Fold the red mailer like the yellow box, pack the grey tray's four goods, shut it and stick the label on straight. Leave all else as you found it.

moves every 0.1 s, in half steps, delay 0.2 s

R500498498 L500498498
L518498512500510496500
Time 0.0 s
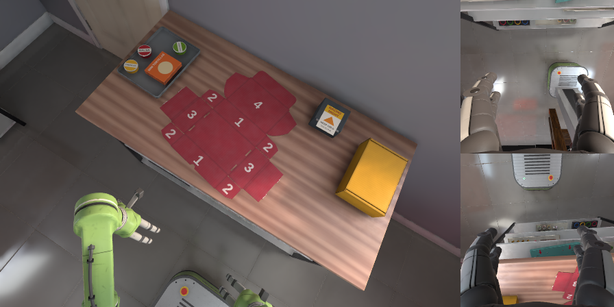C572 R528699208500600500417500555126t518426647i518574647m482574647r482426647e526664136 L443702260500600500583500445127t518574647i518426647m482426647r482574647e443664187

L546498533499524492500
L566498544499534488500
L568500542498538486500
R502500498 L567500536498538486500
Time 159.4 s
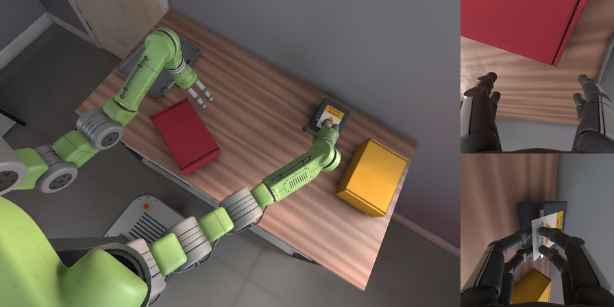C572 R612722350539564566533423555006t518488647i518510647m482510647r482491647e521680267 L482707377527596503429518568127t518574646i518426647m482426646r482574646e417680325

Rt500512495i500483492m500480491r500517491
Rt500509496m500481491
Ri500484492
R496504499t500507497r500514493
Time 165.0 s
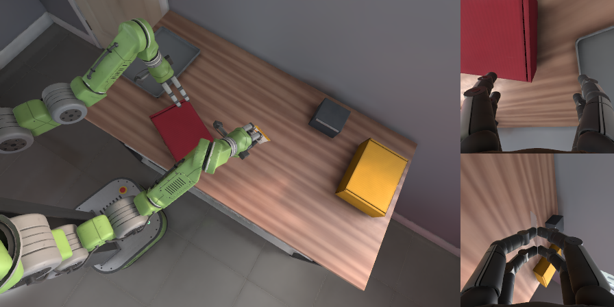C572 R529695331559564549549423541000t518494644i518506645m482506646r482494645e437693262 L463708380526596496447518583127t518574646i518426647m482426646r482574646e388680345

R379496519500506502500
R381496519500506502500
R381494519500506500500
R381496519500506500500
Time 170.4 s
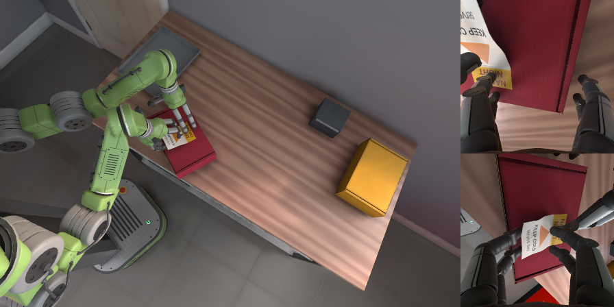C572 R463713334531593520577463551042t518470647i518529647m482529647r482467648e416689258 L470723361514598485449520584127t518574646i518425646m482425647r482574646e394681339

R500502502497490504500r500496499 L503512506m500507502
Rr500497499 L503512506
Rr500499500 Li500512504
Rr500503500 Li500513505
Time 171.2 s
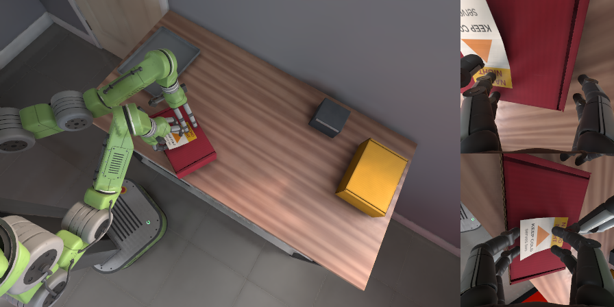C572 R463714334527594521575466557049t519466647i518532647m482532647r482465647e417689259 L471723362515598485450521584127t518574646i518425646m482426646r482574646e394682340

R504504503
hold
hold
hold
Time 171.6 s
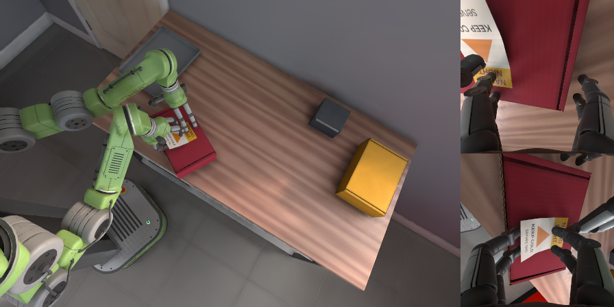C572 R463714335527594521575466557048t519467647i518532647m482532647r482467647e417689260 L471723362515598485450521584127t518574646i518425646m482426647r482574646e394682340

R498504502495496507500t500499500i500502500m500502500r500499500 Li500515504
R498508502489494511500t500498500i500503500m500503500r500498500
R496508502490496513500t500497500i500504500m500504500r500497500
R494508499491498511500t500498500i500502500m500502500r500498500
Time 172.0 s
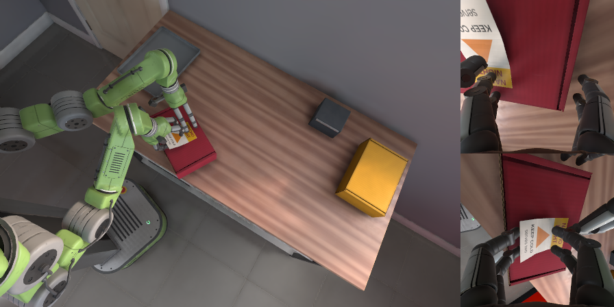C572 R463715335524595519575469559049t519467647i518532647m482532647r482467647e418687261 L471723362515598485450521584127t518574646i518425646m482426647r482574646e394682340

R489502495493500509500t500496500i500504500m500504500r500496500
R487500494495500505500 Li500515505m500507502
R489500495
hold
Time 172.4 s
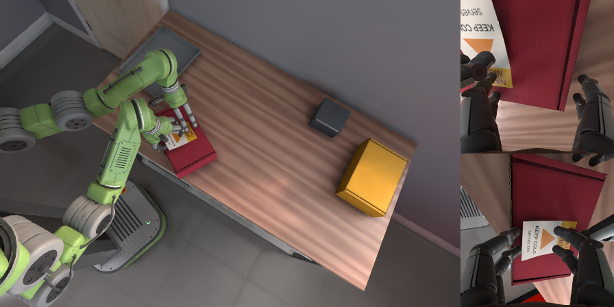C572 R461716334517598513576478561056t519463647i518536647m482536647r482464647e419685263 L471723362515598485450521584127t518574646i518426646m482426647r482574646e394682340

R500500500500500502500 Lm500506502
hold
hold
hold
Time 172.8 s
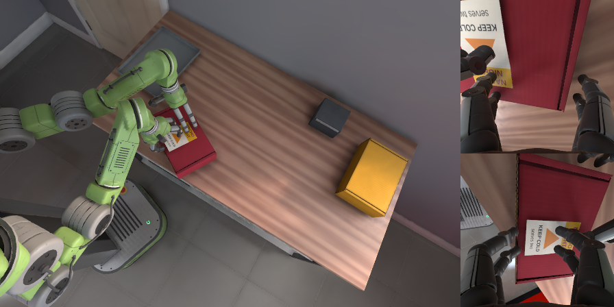C572 R460716333516598513576479562059t519462647i518538647m482537647r482462647e419685262 L471723362515598485450521584127t518574646i518426646m482426646r482574646e394682340

hold
R519482477510502501500t500498500i500503500m500503500r500497500 L502490500505496505500i500515505
R539466455520502500500t500492500i500508500m500508500r500492500 L497472490505498507500i500515506
R553464443524504501500t500490500i500510500m500510500r500490500 L475470477503500508500i500513505m500504502
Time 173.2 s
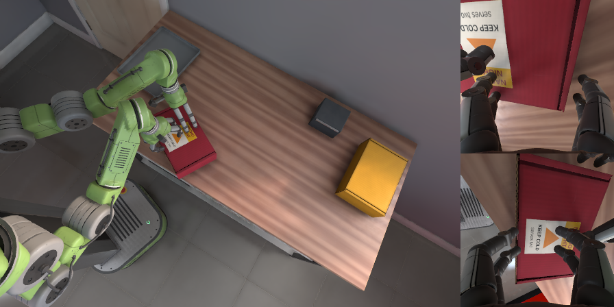C572 R460715333516598513576479561059t519462647i518538647m482538647r482462647e418685261 L471723362515598485450521584127t518574646i518426646m482426647r482574646e395681340

R558468445524504501500 L447480460499500508500i500501500m500497499
R562474450524504501500 L430492454497500508500i500490496m500495498
R565478456522504499500 L428500458i500488495m500495498
R570482459518504500500 L448512472499502504500i500490496
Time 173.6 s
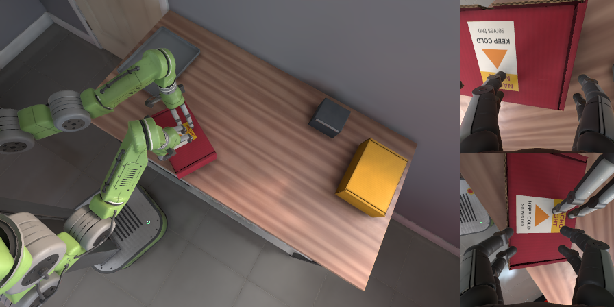C572 R472708323516594530578469555078t519452647i518547647m482547647r482453647e418688253 L464719356510598485449518584121t518574646i518438651m482430648r482574646e389679335

R568484461516504500500 L472522485i500495498
R543492475 L491526495
R517496490 L498526498
L496514499502498498500
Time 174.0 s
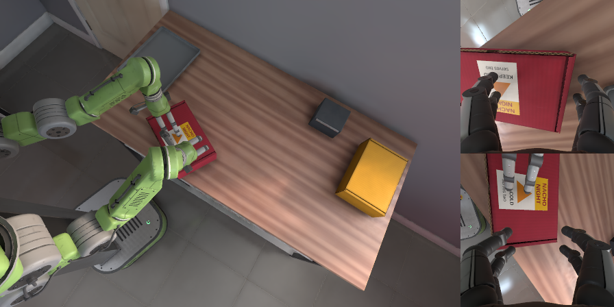C572 R486705315516589542579463548080t519452647i518548647m482548647r482452647e422689251 L455722351508598484449517584127t518574646i518427646m482426647r482574646e383682332

L494510497503498496500
L498508496503498496500m500502501
Li500501501
Lm500503501
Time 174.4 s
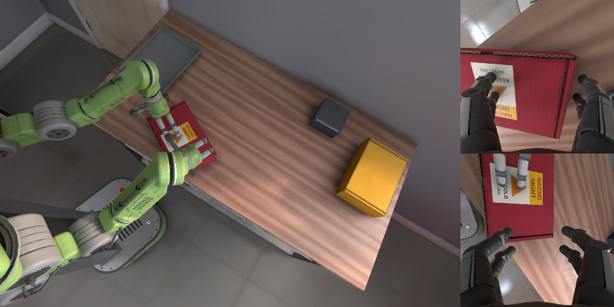C572 R486704314517589542579463548080t519452647i518548647m482548647r482452647e422689251 L455723351511598485449519584127t518574646i518425646m482424646r482574646e381685332

hold
L498506498i500501501m500503501
Lm500503502
hold
R498498498
L498506498504500503500
hold
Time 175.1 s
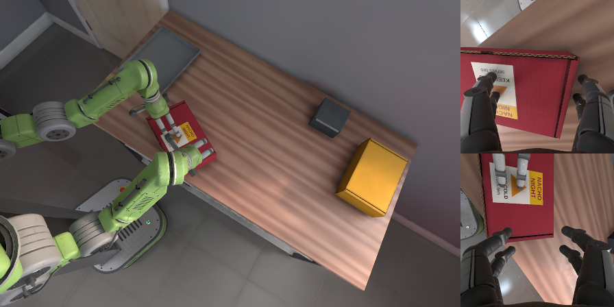C572 R486704314517589542579463548080t519452647i518548647m482548647r482452647e422689251 L455723351512598484449520584127t518574646i518425647m482425646r482574646e380685332

Lm500504502
Li500502501
R512496486504498501500t500494500i500506500m500506500r500494500 L498488498504498498500
R538488465511494507500t500490500i500510500m500510500r500490500 L494452501505496489500m500505501
R558482451515492510500 L490426515506496483500i500501500m500503500
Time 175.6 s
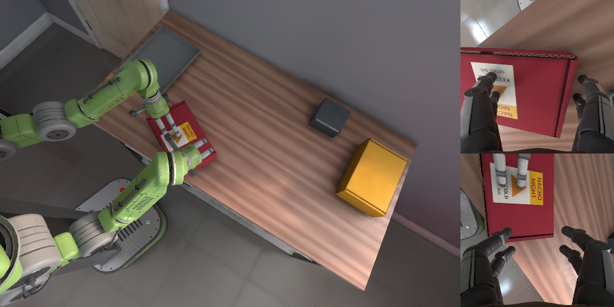C572 R486704314517589542579463548080t519452647i518548647m482548647r482452647e422688251 L455723351512598485450519584127t518574646i518426647m482425647r482574646e380685332

R566478444518492512500 L481424539504496479500i500499499m500498499
R566478444519492510500 L473440560501494478500
R566480444517492510500 L467452575501494478500m500497499
R551484457513494506500 L465460579504496479500
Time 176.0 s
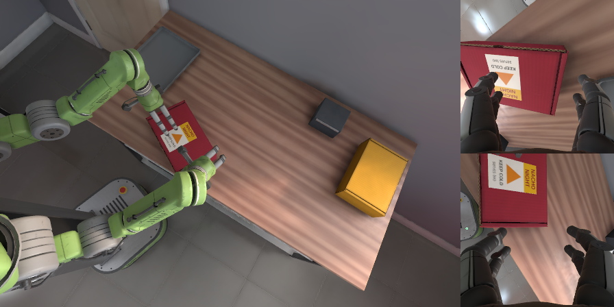C572 R498701304507585552579463548099t519442647i518557647m482557647r482443647e431684249 L453710357525596488450524583127t518574646i518427647m482428647r482574646e375682333

R526490479506498503500 L465462579504496479500
L473472562502496484500
L484484532
hold
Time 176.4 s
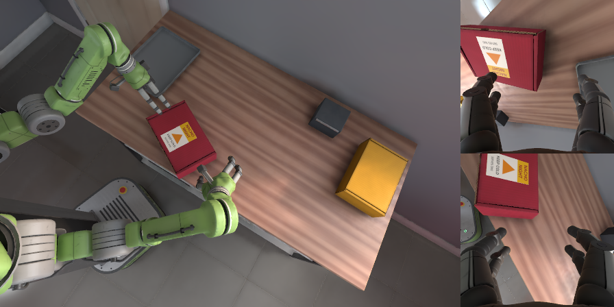C572 R507698297501580559579463548099t519442647i518557647m482557647r482443647e437681247 L447701373540591490451530582127t518574646i518426646m482426647r482574646e370683338

hold
Re523548503
Re523548503
hold
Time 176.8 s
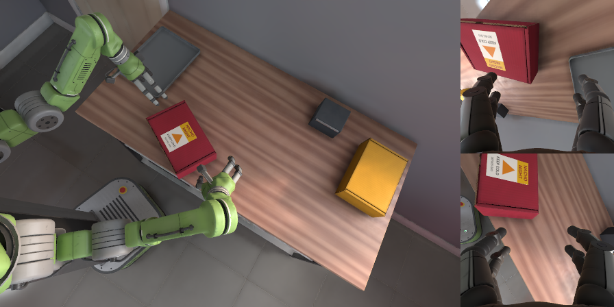C572 R507698297502581559579463548099t519442647i518557647m482557647r482443647e437681248 L446700375541591490451531581127t518574646i518426646m482426647r482574646e370683338

hold
hold
R498498498
hold
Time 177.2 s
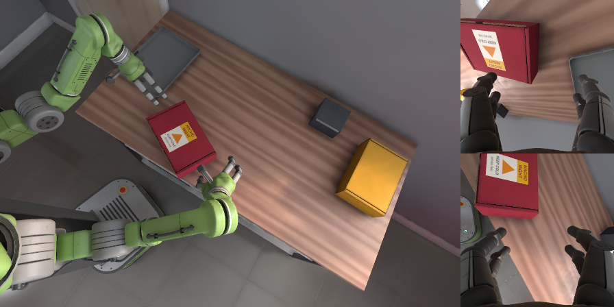C572 R507698298502581559579463548099t519442647i518557647m482557647r482443647e437681248 L446700375541591490451531581127t518574646i518426646m482426647r482574646e370683338

hold
hold
hold
hold
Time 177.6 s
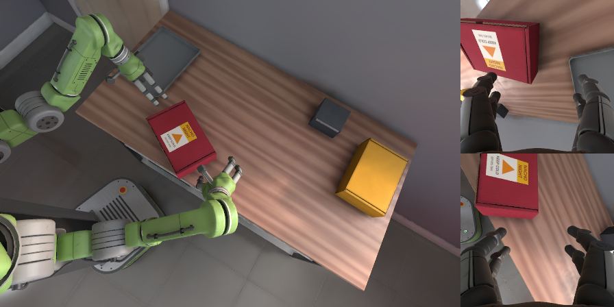C572 R507698297502581559579463548099t519442647i518557647m482557647r482443647e437681248 L447700375541591490451531581127t518574646i518426646m482426647r482574646e370683338

hold
hold
hold
hold
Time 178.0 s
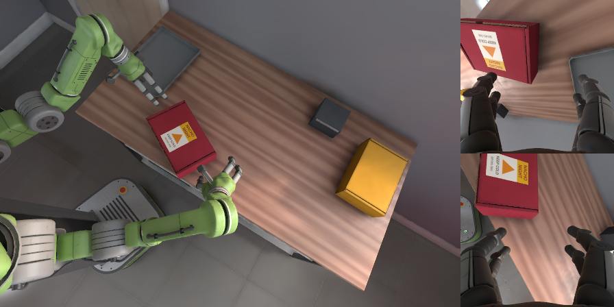C572 R507698297502581559579463548099t519442647i518557647m482557647r482443647e437681248 L447700375541591490451531581127t518574646i518426646m482426647r482574646e370683338

done
